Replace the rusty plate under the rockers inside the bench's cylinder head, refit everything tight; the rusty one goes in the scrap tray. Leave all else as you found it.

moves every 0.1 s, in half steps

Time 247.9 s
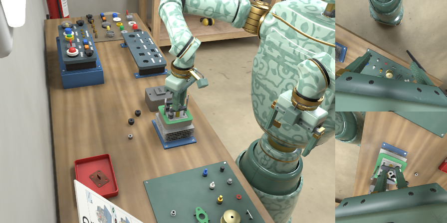C540 R517649434500600500448500415024e509587506 L589638389500600500560500420110e640566340

hold
R502500499500496500500
R500500500500500500476
hold
hold
hold
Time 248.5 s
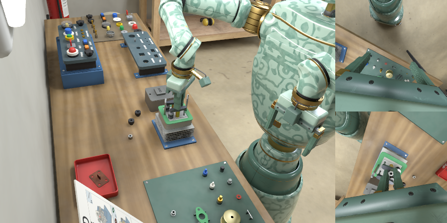C540 R517649434500600500452500412013e509587506 L589638389500600500560500420110e640566340

R499498498500508500500
R499498498498546501500
R499498498499590503500
R499498498499612503500
R499498498499616503500
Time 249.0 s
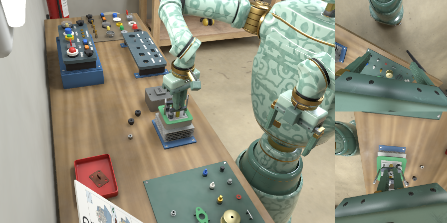C540 R517649434500600500415500448013e508589506 L589638389500600500560500420110e640566340

R499498498499618503500
R499498498499618503500
R499498498499618503500
R499498498499618503500
R499498498499618503500
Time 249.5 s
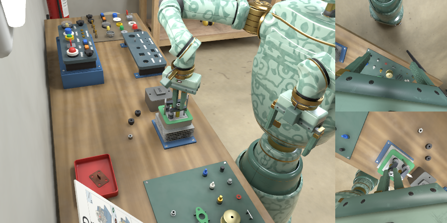C540 R517649434501600500412501548013e508594506 L589638389500600500560500420110e640566340

R499498498499616503500
R501498497499616503500
R501498497499618503500
R501498497499618503500
R501498497501618504500
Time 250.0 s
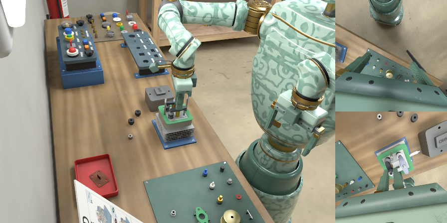C540 R517649434501600500487500599013e508599506 L589638389500600500560500420110e640566340

R501498497501618504500
R501498497499618503500
R501498497498616501500
R501498497498616501500
R501498497499618503500
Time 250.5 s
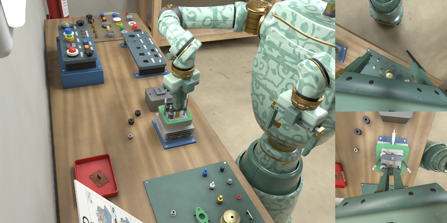C540 R517650434500600500585500552013e508606505 L589638389500600500560500420110e640566340

R501498497499610503500e504534492
R501498497498572501500
hold
hold
hold
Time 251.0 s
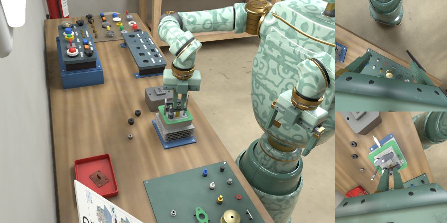C540 R517650435500600501600500503013e509610504 L589638389500600500560500420110e640566340

R501498497498500501511
hold
hold
hold
R501500502500478500500
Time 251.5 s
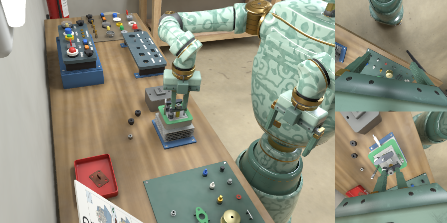C540 R517649434500600500600500504024e509610504 L589638389500600500560500420110e640566340

R501500502500434500500
R500498500501402497500
R500498500501390497500
R500498500499390498500
R501498502500388500500
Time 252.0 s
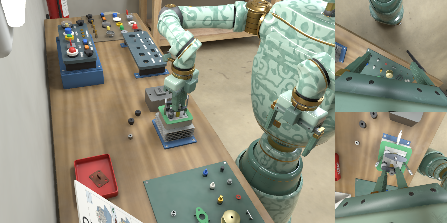C540 R517650434500600500560500580024e508605505 L589638389500600500560500420110e640566340

R501498502500388500500
R501498502501390497500
R501498502501390497500
R500498500499390498500
R500500500500388500500
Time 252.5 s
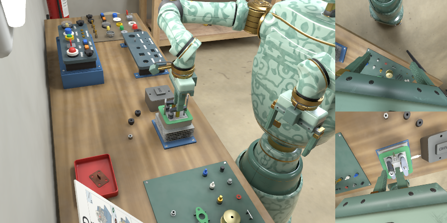C540 R517649434500600500464500593024e508598506 L589638389500600500560500420110e640566340

R500500500500388500500
R501498502499390498500
R501498502501390497500
R501498502502390499500
R500498500499388498500
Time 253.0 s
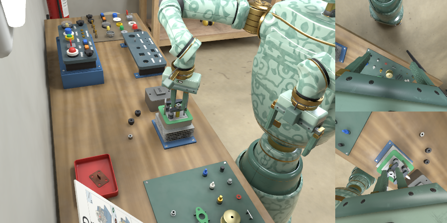C540 R517649434500600500402500519024e508592506 L589638389500600500560500420110e640566340

R500498500499388498500
R501500502499390498500
R501498502500390500500
R501498502502388499500
R500498500502388499500
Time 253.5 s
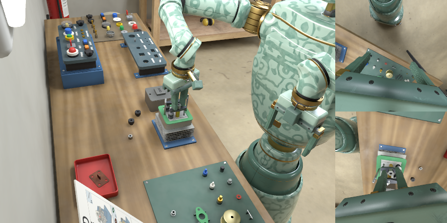C540 R517649434500600500432500427024e509588506 L589638389500600500560500420110e640566340

R502500499501390497500
R500500500499390498500
R500498500499388498500
R501498502502388499500
R503498501502390499500
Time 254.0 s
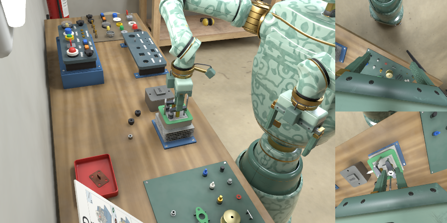C540 R517649434500600500525500403024e509584505 L589638389500600500560500420110e640566340

R501498502499414498500
R500500500499456498500
hold
hold
R501498502500500500476
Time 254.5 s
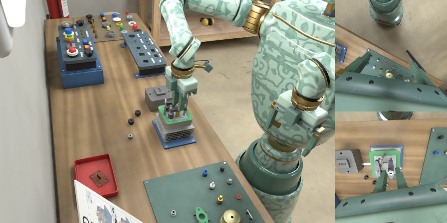C540 R517649434500600500552500414023e509582505 L589638389500600500560500420110e640566340

hold
hold
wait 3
R501498502501544502500
R501498502501590502500
R503498501501610502500
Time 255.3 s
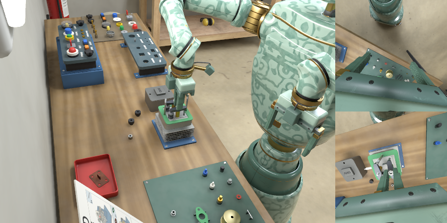C540 R517649434500600500524500403013e509584505 L589638389500600500560500420110e640566340

R502498499501610502500
R502498499501610502500
R502498499499612503500
R502498499499612503500
R502498499499610503500
